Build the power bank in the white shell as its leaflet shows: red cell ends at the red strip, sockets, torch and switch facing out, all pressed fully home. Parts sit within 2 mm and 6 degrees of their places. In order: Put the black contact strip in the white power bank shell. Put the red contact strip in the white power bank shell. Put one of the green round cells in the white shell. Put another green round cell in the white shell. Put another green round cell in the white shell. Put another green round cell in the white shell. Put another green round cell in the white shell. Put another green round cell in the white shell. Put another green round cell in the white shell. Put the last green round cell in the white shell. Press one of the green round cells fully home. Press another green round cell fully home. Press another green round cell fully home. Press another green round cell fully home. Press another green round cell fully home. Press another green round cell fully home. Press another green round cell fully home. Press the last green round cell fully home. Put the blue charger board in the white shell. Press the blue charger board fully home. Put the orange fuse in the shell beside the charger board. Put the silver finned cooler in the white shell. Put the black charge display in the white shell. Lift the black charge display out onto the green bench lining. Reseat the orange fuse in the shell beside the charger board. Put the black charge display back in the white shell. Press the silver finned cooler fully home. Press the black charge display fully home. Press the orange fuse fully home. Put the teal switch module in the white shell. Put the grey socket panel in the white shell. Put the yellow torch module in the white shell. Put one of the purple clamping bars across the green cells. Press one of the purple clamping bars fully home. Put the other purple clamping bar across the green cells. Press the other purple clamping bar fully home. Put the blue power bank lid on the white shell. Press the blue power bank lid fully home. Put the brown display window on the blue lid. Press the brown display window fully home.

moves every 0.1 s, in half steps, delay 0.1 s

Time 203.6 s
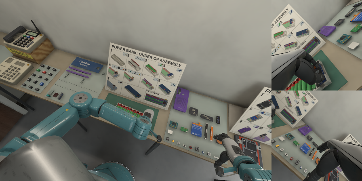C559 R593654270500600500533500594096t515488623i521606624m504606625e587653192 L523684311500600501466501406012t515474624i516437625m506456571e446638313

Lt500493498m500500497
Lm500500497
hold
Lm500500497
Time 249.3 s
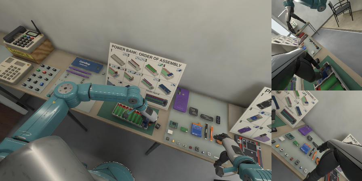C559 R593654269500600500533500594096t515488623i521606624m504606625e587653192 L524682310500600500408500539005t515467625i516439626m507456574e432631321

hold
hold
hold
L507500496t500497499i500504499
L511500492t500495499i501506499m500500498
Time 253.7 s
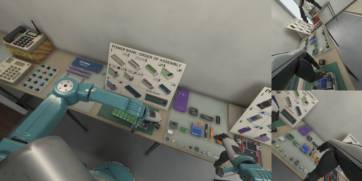C559 R593654270500600500533500594096t515488623i521606624m504606625e587653192 L528680308499600505404500472005t515468624i515440626m506456574e435624321

L503498501506418499500
L501498502505418502500e554522473
L501498502505420504500
L501500502505432504500
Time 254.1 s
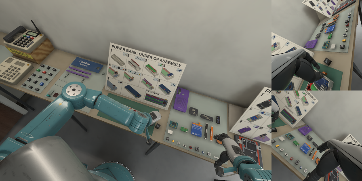C559 R593654270500600500533500594096t515488623i521606624m504606625e587653192 L528680308494600506436501424005t515468624i515440626m506456574e445627316

L500500500504448503500
L500502500501470502500
hold
hold
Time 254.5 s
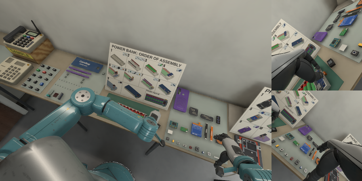C559 R593654270500600500533500594096t515488623i521606624m504606625e587653192 L528680308492600506451501413005t515468624i515440626m506456574e451628312

hold
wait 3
L499510498505482504500
L500520496509468509500
L502526495508476507500
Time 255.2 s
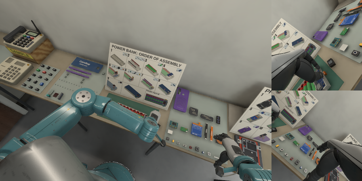C559 R593654270500600500533500594096t515488623i521606624m504606625e587653192 L528681308489599507458502409005t515468624i515440626m506456574e456629308

L501524497e512526484
L498518501501498502500e501528493
L498512501e500520496
L502506499e499510498
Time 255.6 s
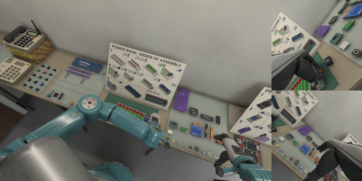C559 R593654270500600500533500594096t515488623i521606624m504606625e587653192 L528686308486599509465503406005t515468624i516440626m506456574e457633306

L500504500i500499500
L500502500
hold
Lt500499500
hold
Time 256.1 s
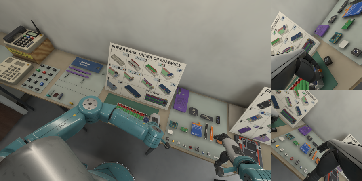C559 R593654269500600500533500594096t515488623i521606624m504606625e587653192 L528686308486599509465503406005t515468624i516439625m506456574e457634306

hold
Lt500494500i500505500
hold
Li501506500
Lt501496499i501503499
Lt501493498i501506498m500500498
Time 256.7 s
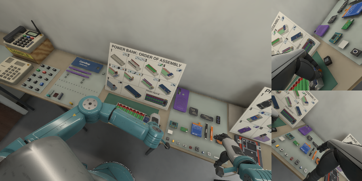C559 R593654269500600500533500594096t515488623i521606624m504606625e587653192 L528686308486599509465503406002t514466625i516442626m506456574e457634306

Lm500500497
Lt501491498i501507498m500500497
Lm500500497
hold
Lm500500497
hold
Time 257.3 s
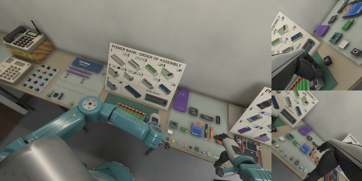C559 R593654269500600500533500594096t515488623i521606624m504606625e587653192 L528686308486599509465503406001t515465625i516443626m506456569e457634306

L501498502m500500497
L501494502
L504488498
L507480492
L507482492
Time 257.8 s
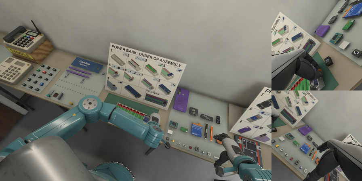C559 R593654270500600500533500594096t515488623i521606624m504606625e587653192 L529684307486599509465503406001t515465625i516442626m506456567e458633306

L505490497
L502496499
hold
hold
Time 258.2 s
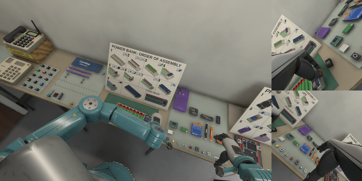C559 R593654270500600500533500594096t515488623i521606624m504606625e587653192 L529682307486599509465503406001t515465625i516442626m506456567e459632305

hold
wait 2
L505498493500522500500
L510496485501546502500
L514494479501562502500
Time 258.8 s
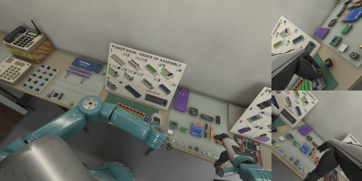C559 R594654270500600500533500594096t515488623i521606624m504606625e587653192 L531682305487599511450504413001t515465625i516442626m506456567e456632307

L514494476501570502500e466504525
L512496480501576502500e458510528
L507498484501576502500e455504529
L505500488500576500500e455496529
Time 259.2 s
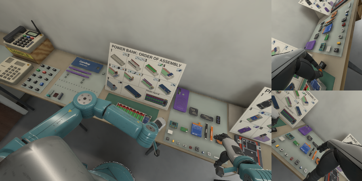C559 R594654269500600500533500594096t515488623i521606624m504606625e587653192 L533681301493598517416503446001t515465625i516442626m506456567e448632313

L505502488500576500500e457492526
L504502491500576500500e464490522
L504502491500576500500
L505502493498576501500
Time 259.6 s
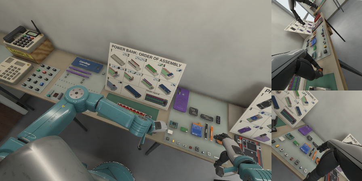C559 R593654269500600500533500594096t515488623i521606624m504606625e587653192 L535681299503598520400503499001t515465625i516442626m506456567e441630317

L505500493500576500500
L505500493500576500500
L505502493500576500500
L507504492499570498500t502492498e524518485
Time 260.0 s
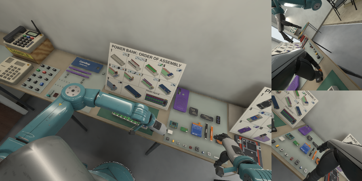C559 R593654269500600500533500594096t515488623i521606624m504606625e587653192 L536681297512598516415503553001t515465625i516442626m506456567e441631317

L505506493499560498500e529516482
L503514496502538499500
L501524497502518499500
L500524500
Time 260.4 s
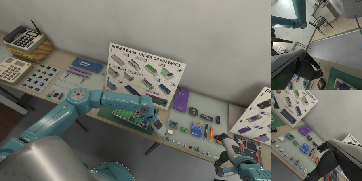C559 R594654269500600500533500594096t515488623i521606624m504606625e587653192 L537684296518598510439503579001t515465625i516442626m506456567e445634314

L500516500
L500508500
hold
hold
